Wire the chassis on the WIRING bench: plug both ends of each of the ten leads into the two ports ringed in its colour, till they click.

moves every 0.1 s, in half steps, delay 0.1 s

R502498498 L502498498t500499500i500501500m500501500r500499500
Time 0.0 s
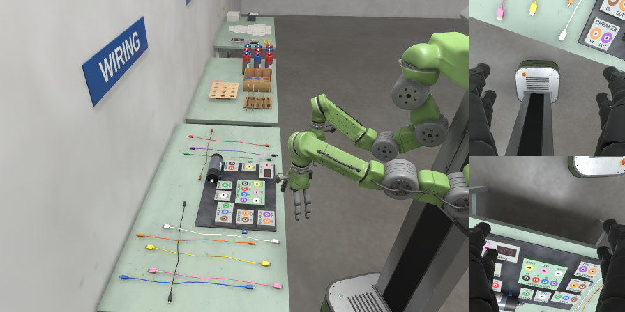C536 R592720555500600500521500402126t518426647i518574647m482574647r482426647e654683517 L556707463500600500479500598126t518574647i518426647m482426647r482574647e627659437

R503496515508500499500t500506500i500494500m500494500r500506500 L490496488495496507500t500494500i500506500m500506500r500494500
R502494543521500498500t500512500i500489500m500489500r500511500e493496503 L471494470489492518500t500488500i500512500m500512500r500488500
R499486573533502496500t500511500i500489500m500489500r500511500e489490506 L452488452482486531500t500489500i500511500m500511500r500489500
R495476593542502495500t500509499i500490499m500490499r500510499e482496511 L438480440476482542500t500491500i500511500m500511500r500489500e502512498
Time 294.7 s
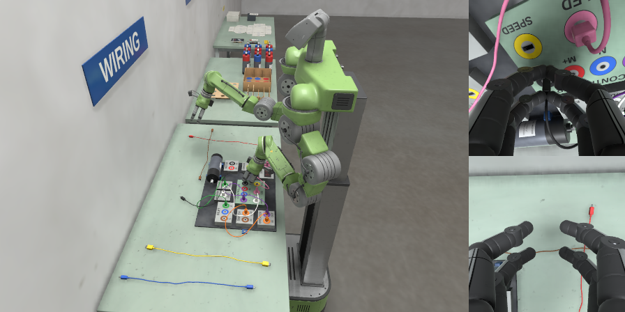C536 R450722645459591503509500600030t518477647i518523646m482523647r482477647e541692612 L520763559473595515453501412000t518503645i518495646m482492647r482508646e569712480

Re500496500 Lt500509501i500494499m500496499r500504499e500514502
L502494498t500510502i500490501m500493500r500508501
Re500498500 L502488498t500508502i500491502m500492501r500508501e500506502
Re500498500 L502482498m500495501e497510504
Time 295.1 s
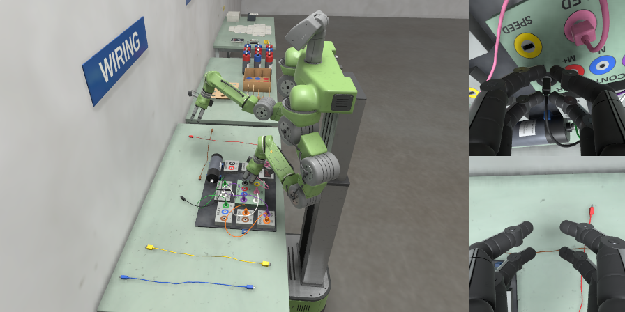C536 R450722645459591503509500600030t518477647i518523646m482523647r482477647e541691612 L520762559473595516453501412007t518512646i518489646m482488646r482512646e569714480

Re500498500 L502472498t500501500m500499500r500501500e497512508
Re500498500 L502454500e494510511
L502446500e490506519
L502456500496496497500e490500523
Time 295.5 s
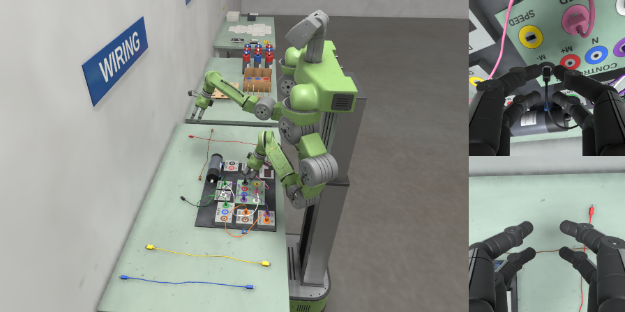C536 R449722645459591503509500600030t518477647i518523646m482523647r482477647e541691612 L520754559473595516453502412012t518514647i518486647m482485647r482515647e569716482

Re498506502 L502470500495494495500t500503500i500497500m500498500r500502500e489494526
L502474502494490491500t500504500i500496500m500497500r500503500
L502472502492486486500r500503500
L499470504490478478500
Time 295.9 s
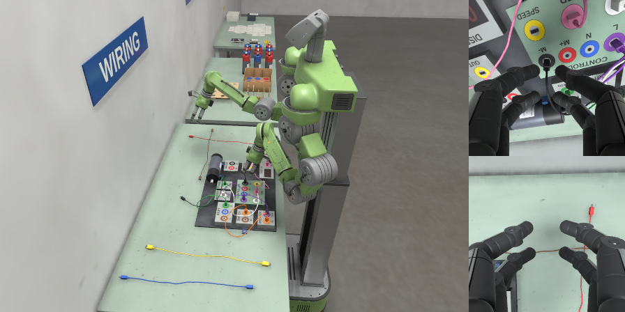C536 R450722645459591504509500600030t518477647i518523646m482523647r482477647e541692612 L521748560477597511458500409018t518517647i518483647m482483647r482517647e566715487

L499474506489472470500
Re500502500 L499480506490468468500e476454551
L499488504491470470500
L500496502496478479500e483480527
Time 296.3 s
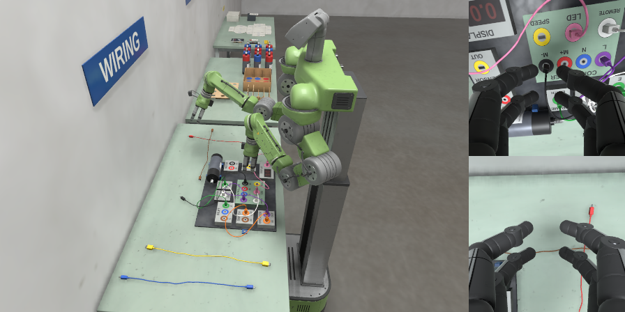C536 R450722645459591504509500600030t518477647i518523646m482523647r482477647e541692612 L520743560497600500478500402020t518518647i518482647m482482647r482518647e562706497

L500500500498488487500
hold
L502498498500498498500
hold
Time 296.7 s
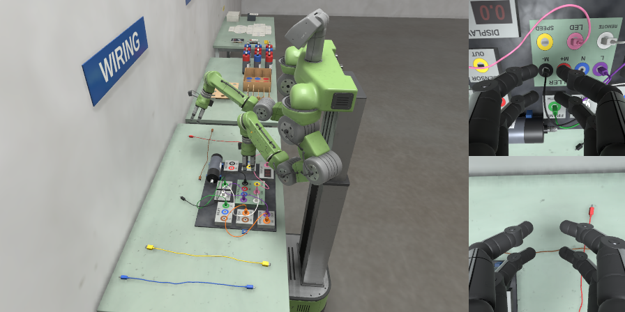C536 R450722645459591503509500600030t518477647i518523646m482523647r482477647e541692612 L520743561506600499486500401020t518518647i518482647m482482647r482518647e560702501

hold
hold
hold
L502502500
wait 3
